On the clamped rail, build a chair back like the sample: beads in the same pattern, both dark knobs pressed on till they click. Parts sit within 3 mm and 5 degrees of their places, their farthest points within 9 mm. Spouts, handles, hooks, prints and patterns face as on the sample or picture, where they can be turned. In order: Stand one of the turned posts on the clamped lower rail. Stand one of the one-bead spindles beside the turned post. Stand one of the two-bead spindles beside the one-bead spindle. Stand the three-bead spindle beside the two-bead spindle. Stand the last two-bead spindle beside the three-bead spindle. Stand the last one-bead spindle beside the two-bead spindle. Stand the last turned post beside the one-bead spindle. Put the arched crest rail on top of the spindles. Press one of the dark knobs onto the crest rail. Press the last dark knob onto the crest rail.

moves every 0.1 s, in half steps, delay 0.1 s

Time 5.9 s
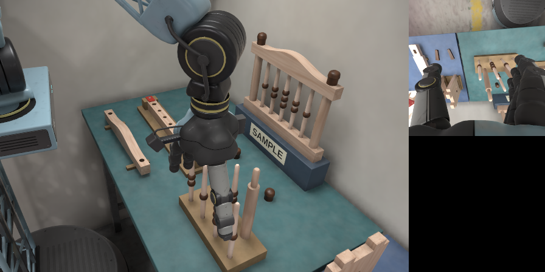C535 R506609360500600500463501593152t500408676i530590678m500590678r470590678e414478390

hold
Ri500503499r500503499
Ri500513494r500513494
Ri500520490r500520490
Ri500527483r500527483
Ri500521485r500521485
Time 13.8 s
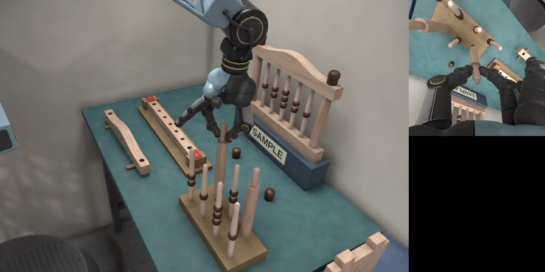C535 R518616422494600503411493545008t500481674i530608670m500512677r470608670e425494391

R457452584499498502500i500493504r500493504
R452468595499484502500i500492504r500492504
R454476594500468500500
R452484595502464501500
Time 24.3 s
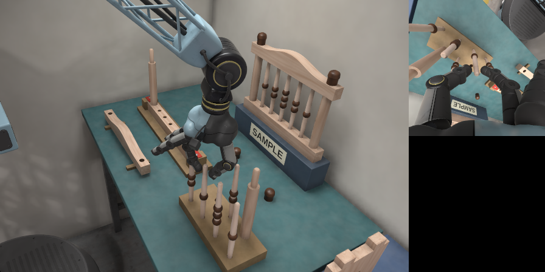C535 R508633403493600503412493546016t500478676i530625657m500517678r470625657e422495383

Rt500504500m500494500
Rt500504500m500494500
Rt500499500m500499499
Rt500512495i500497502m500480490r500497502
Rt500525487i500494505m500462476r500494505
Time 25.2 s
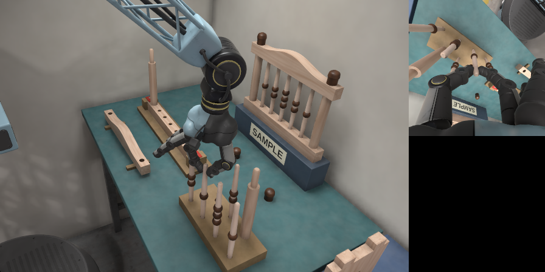C535 R508633403493600503412493546004t500483674i530617663m500510677r470617663e422495383

R505444518i500492505r500492505
R514436538500498500500i500492505r500492505
R526448567500488500500i500492505r500492505
R532466587500478500500i500492505r500492505
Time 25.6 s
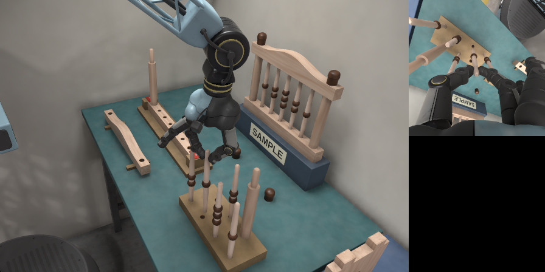C535 R509622407494600503411493546004t500483674i530607670m500510677r470607670e418491386

R533482600500476500500
R530488605500480500500
R514488607500482500500
R500488607500482500500
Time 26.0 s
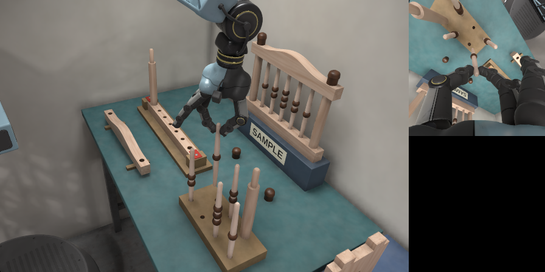C535 R517617430493600502405493530004t500483674i530599675m500510677r470599675e426494395

R483488603500482500500
R473486604501482498500
R464486600501478498500
R456486598500474500500
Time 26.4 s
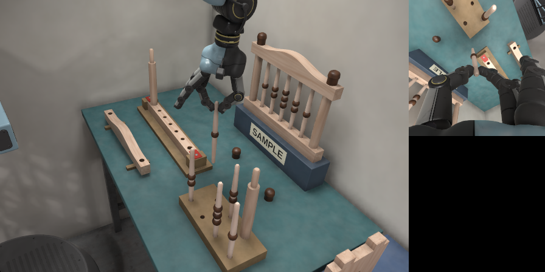C535 R514614450493600501402493518004t500483674i530599675m500510677r470599675e427493402

R451486597502474501500
R448486595502476501500
R446486591502478501500
R444488590500478500500
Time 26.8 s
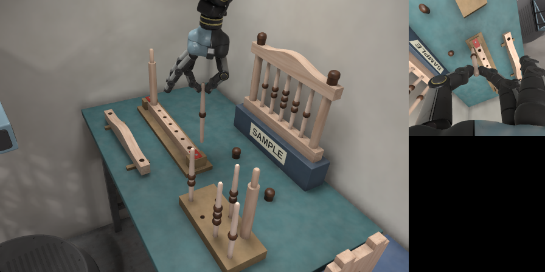C535 R504611471493600500400493499004t500483674i530599675m500510677r470599675e426491410

R441488591500478500500e495494530
R440488590502480501500
R439488587502478501500
R438490588502474501500
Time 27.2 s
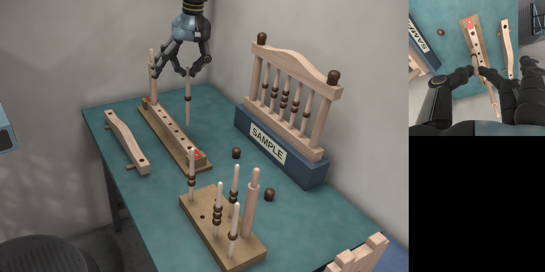C535 R491609491493600498402493483004t500483674i530599675m500510677r470599675e424489418

R438492588502472501500
R439496587502470501500
R442500586500472500500
R443504585500478500500
